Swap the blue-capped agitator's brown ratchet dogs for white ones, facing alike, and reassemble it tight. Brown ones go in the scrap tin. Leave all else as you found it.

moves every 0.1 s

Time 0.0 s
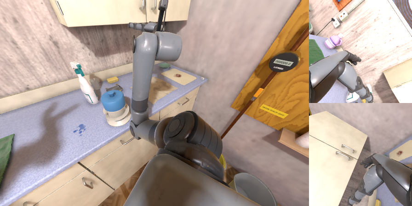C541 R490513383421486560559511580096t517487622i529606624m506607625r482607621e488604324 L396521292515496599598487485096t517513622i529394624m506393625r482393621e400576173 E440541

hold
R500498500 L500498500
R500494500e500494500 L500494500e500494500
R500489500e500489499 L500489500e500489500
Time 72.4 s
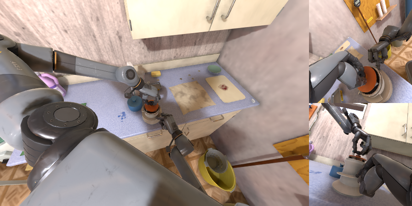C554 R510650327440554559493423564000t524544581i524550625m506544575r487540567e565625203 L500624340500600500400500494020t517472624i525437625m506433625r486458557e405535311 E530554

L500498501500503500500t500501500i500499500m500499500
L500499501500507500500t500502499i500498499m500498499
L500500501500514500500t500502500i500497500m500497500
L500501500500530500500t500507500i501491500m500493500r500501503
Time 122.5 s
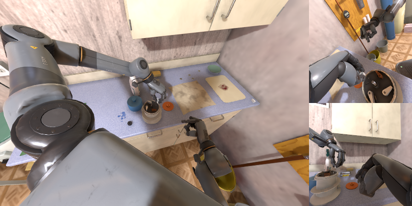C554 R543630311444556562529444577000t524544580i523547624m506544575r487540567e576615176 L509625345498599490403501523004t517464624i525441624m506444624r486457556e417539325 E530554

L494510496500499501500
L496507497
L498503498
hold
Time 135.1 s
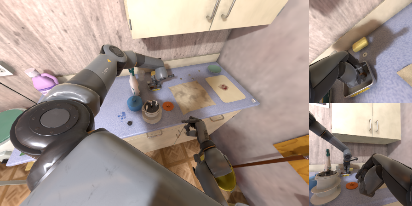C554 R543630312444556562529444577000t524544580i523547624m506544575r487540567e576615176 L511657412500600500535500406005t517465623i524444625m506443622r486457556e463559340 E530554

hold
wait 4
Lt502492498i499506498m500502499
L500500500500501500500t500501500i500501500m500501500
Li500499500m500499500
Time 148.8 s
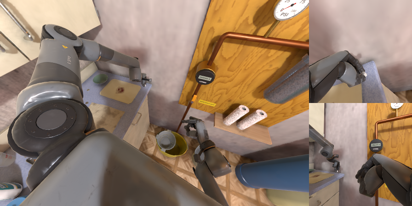C554 R543630312444556562529444577000t524544580i523547624m506544575r487540567e576615176 L484649406503600508490508401004t517464623i524443625m506445624r487460559e432542334 E530554

Li499512496r500499498
L500501500
L501499498499499500500
L506494491499491500500r500498499
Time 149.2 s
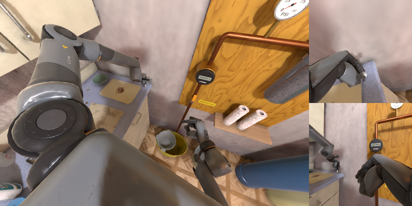C554 R543630311444556562529444577000t524544580i523547624m506544575r487540567e576615176 L484648405502600507492507401004t516465623i524443625m506445624r487459557e432542334 E530554

L514488484499481499500
L523481475498470499500
L530476467497461499500e524492508
L533473463497457499500
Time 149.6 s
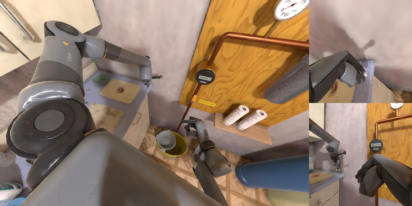C554 R543630311444556562529444577000t524544580i523547624m506544575r487540567e576615176 L493641395502600505533504406004t516465623i524443625m506445624r486457556e437540336 E530554

L534473462496455500500
L532474463496456501500
L529475466497459501500
L523481473497468501500
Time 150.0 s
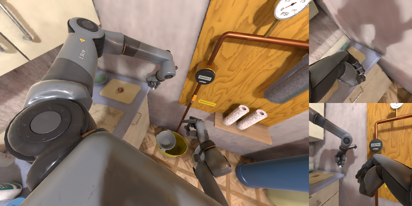C554 R543630311444556562529444577000t524544580i523547624m506544575r487540567e576615176 L506629379501600502583501444004t516465623i524444625m506445624r486457556e452540340 E530554

L516487482498478501500
L509493491499489500500
L503498497
hold
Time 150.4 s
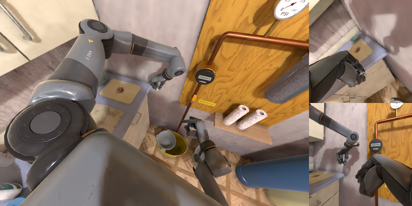C554 R543630311444556562529444577000t524544580i523547624m506544575r487540567e576615176 L510626374500600501593500462004t516465623i524444625m506445624r486457556e458541340 E530554

hold
hold
B498500505
Lt504481493i499512495m500507497 B494500514
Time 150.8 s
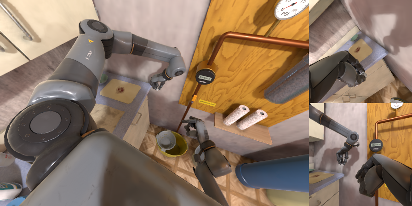C554 R543630311444556562529444577000t524544580i523547624m506544575r487540567e576615176 L510626374500600500592500462004t516465623i524444625m506445624r486457556e457541340 E530554

B489500525
R497499499 L497499498 B485500536
L496499498 B482499545
L497499499500499500500 B478499553
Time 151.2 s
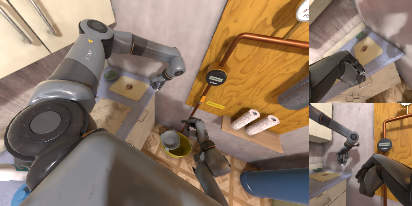C554 R543630311444556562529444577000t524544580i523547624m506544575r487540567e576615176 L510626374500600500592500462004t517465623i524443625m506445624r486457556e457541340 E530554

B475499559
B472498564
B470498571
R499499499 L498499499 B468498574
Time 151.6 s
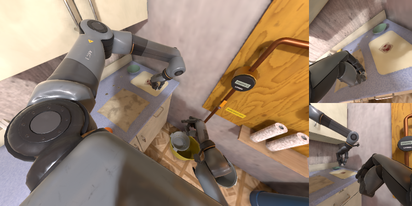C554 R543630311444556562529444577000t524544580i523547624m506544575r487540567e576615176 L510626374500600500593500463004t517465623i524443625m506445624r486457556e457541340 E530554

B467498577
B466497580
B465497581
B466497579
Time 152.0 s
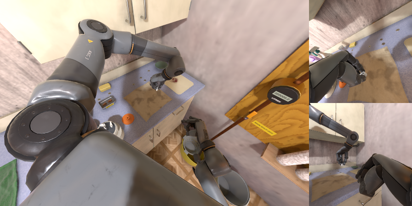C554 R543630311444556562529444577000t524544580i523547624m506544575r487540567e576615176 L510626374500600500593500463004t517465623i524443625m506445624r486457556e457541340 E530554

B467497575
B468498573
B470498567
B473498563
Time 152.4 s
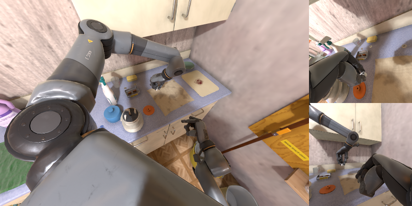C554 R543630312444556562529444577000t524544580i523547624m506544575r487540567e576615176 L510626374500600500593500463004t517465623i524443625m506445624r486457556e458541340 E530554

B476498557
L502500500 B479499548
Lt502481493m500506498 B483499539
B486499531
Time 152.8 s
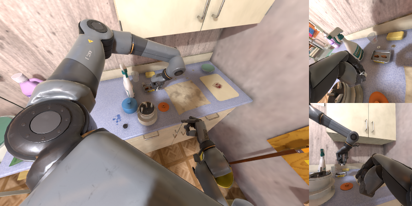C554 R543629312444556562529444577000t524544580i523547624m506544575r487540567e577615176 L510626374500600500593500463004t517465623i524443625m506445624r486457556e458541340 E530554

L502500501 B490499523
B495499513
R502500500 L502500501
hold
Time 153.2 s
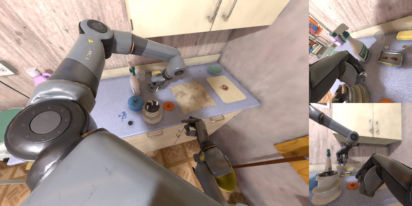C554 R543629312444556562529444577000t524544580i523547624m506544575r487540567e577615176 L510626374500600500593500463004t517464623i524443625m506445625r486457556e458541341 E530554

hold
hold
hold
L498496490500490500500 B500500500
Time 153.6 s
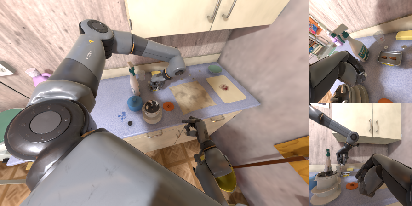C554 R543630311444556562529444577000t524544580i523547624m506544575r487540567e576615176 L510626374500600500593500463004t517464623i524443625m506445625r486457556e458541340 E530554

L498492480500479500500
L497489470500468500500
L496486462500459500500
L495484458500454500500e493496499
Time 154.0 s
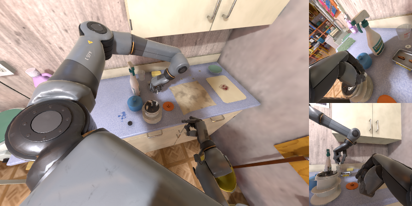C554 R543630311444556562529444577000t524544580i523547624m506544575r487540567e576615176 L509622364501600501600499498004t517464623i524443625m506445625r486457556e457542340 E530554

L494484456499452501500e487494498
L494488457499451501500e480501498
L494495458499452500500e471503496
L495503460499453500500
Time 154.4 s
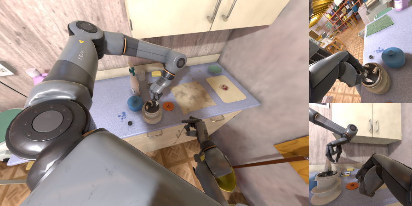C554 R543630311444556562529444577000t524544580i523547624m506544575r487540567e576615176 L507616343500600501571499570004t517464623i524443625m506445625r486457556e448541339 E530554

L495510463499456500500
L496511472499466500500
L498510481499477500500
L499506490499488500500
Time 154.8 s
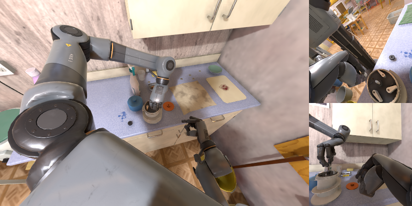C554 R543629311444556562529444577000t524544580i523547624m506544575r487540567e577615176 L505620331499600501528500596004t517464623i524443625m506445625r486457556e438543337 E530554

hold
L501500500500499499500
hold
hold
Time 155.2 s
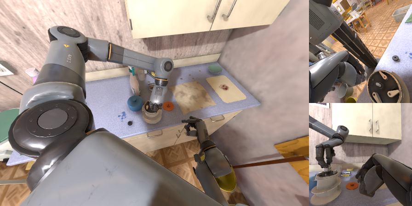C554 R543629311444556562529444577000t524544580i523547624m506544575r487540567e576615176 L505621330500600500524500597004t517464623i524443625m506445625r486457556e436543336 E530554

hold
L499504502
L498508504500499500500
L498511506
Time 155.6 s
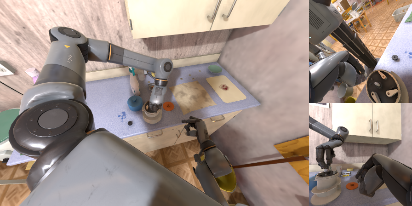C554 R543629311444556562529444577000t524544580i523547624m506544575r487540567e576615176 L505623331500600500523500597004t517464623i524443625m506445625r486457556e436544336 E530554

L498511506500499500500
L498510505500499500500t503482494m500507497
L499507504500499500500
L499504502
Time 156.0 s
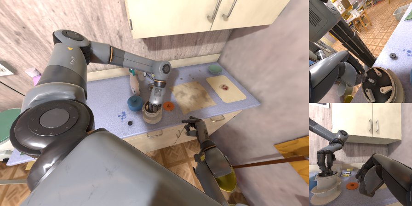C554 R543629311444556562529444577000t524544580i523547624m506544575r487540567e576615176 L504627333500600500522500598004t517465624i524444625m506445625r486457556e437546336 E530554

hold
hold
hold
L500501500
L500503500
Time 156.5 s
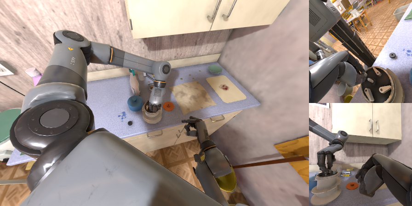C554 R543629311444556562529444577000t524544580i523547624m506544575r487540567e576615176 L504627334500600500522500598004t517465624i524444625m506445625r486457556e437546337 E530554

L500505500
L500505500
L500505500
L500505499
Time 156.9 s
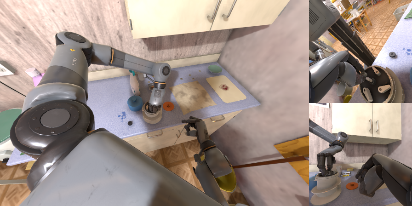C554 R543629311444556562529444577000t524544580i523547624m506544575r487540567e576615176 L504630333500600500522500598004t517465624i524444625m506445625r486457556e437547337 E530554

L500506500
L500505500
L500505500
L500505500
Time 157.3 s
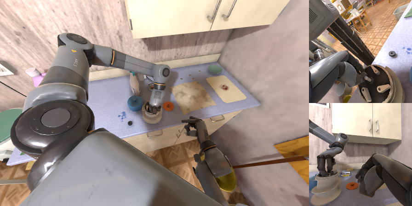C554 R543629311444556562529444577000t524544580i523547624m506544575r487540567e576615176 L504632333500600500522500598004t517465624i524444625m506445624r486457556e438548337 E530554

L500500500
hold
hold
hold
hold
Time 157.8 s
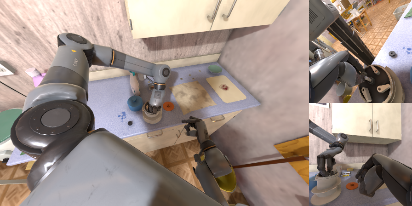C554 R543629311444556562529444577000t524544580i523547624m506544575r487540567e576615176 L504631333500600500522500598004t517465624i524444625m506445625r486457556e438548337 E530554

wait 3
L500500500
hold
hold
Lt502490497i500506498m500503499
L500500500500501500500t500501500i500501500m500501500
Li500499500m500499500
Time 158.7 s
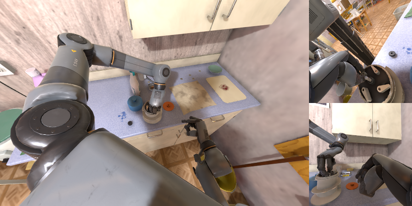C554 R543629311444556562529444577000t524544580i523547624m506544575r487540567e576615176 L504631333500600500522500598005t517466624i524443625m506445625r486457556e438548337 E530554

L500500500500502500500t500501500i500499500m500498500
Lt500501500i500498500m500497500
L500498500500501500500t500502500i500497500m500496500
L500488500t500508499i501491499m500489499r500502504
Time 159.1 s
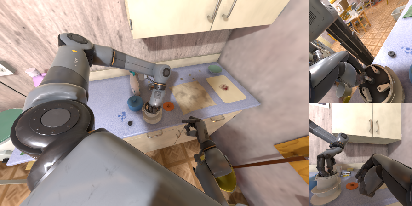C554 R543629311444556562529444577000t524544580i523547624m506544575r487540567e576615176 L504631333500600500524500597010t517468624i525441625m506443625r486457556e438548337 E530554

L500477501500503500500t500506500m500491500r500503506
L500472505500516500500t500503500i501495500r500502507
L500473509500531500500r500501506
L500480512500541500500r500500505
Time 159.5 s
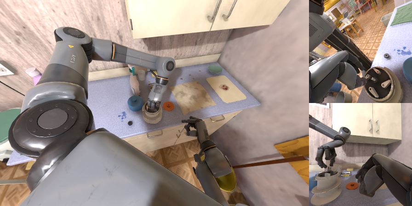C554 R543629311444556562529444577000t524544580i523547624m506544575r487540567e577615176 L504620336500600500546500589023t517473624i525434625m506434625r487460563e441544338 E530554

L500487513500545500500
L500492513500546500500e521490504
L499495513500546500500e516488502
L498499513500546500500e510488500
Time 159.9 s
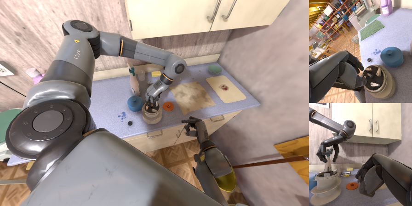C554 R543630311444556562529444577000t524544580i523547624m506544575r487540567e576615176 L503617340501600500588499548022t517473624i525434625m506434625r487460566e448540339 E530554

L498501512500547500500
L499503512501546501500
L499506512501546500500
L499509512500546500500
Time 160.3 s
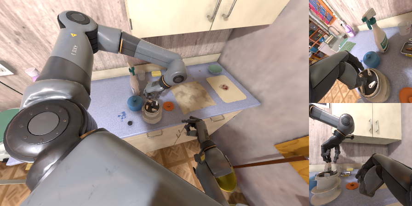C554 R543629311444556562529444577000t524544580i523547624m506544575r487540567e576615176 L503617347500600500596500472022t517473624i525434625m506434625r487460566e448535338 E530554

L498510511500545500500
L498510510500543500500e481489493
L499509510500540499500
L500506507500531499500
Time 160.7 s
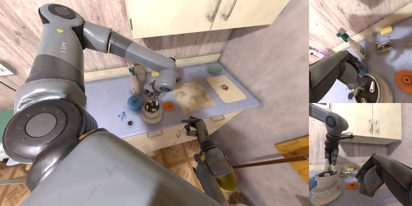C554 R543629311444556562529444577000t524544580i523547624m506544575r487540567e577615176 L502621351499600500565500424022t517473624i525434625m506434625r487460566e440531335 E530554

L500504505500521500500
L500502502500511500500
L500501501
hold
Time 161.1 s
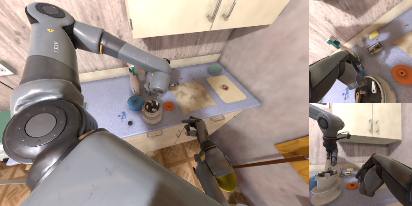C554 R543629311444556562529444577000t524544580i523547624m506544575r487540567e577615176 L502623353500600500542500409022t517473624i525434625m506434625r487460566e436531334 E530554

hold
hold
L501506500
L502512500
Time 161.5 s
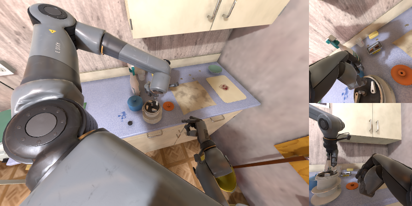C554 R543629311444556562529444577000t524544580i523547624m506544575r487540567e577615176 L503625353500600500542500409022t517473624i525434625m506434625r487460566e437531334 E530554

L502514500
L501512500
L500510500
L500509499
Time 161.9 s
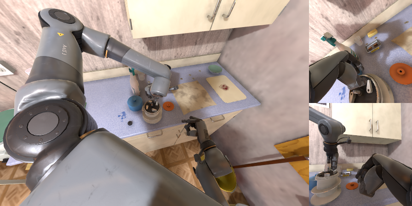C554 R543629311444556562529444577000t524544580i523547624m506544575r487540567e576615176 L503630353500600500542500409022t517473624i525434625m506434625r487460566e439534335 E530554

L502506499
L504502499
L505499499
L504499499
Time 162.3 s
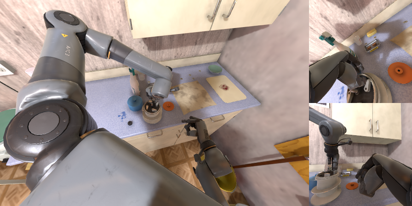C554 R543629311444556562529444577000t524544580i523547624m506544575r487540567e576615176 L505631353500600500542500409022t517472624i525434625m506434625r487460566e441535336 E530554

hold
hold
L499500500
L497499500t501501500
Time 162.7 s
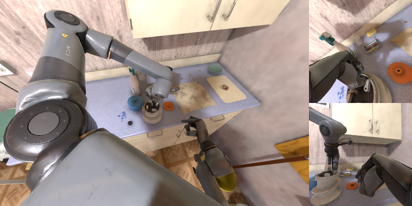C554 R543629311444556562529444577000t524544580i523547624m506544575r487540567e577615176 L504631353500600500542500409022t517472624i525434625m506434625r487460566e441535336 E530554

L497491501
L501485502
L512489506
L523500512500500500500
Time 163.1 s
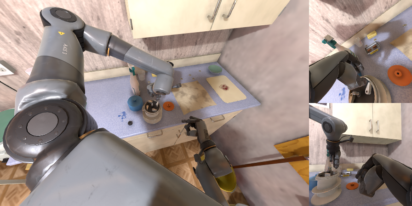C554 R543629312444556562529444577000t524544580i523547624m506544575r487540567e577615176 L508626355500600500542500409022t517473624i525434625m506434625r487460566e441533336 E530554

L533514518
L538526520
L534535518
L528538515
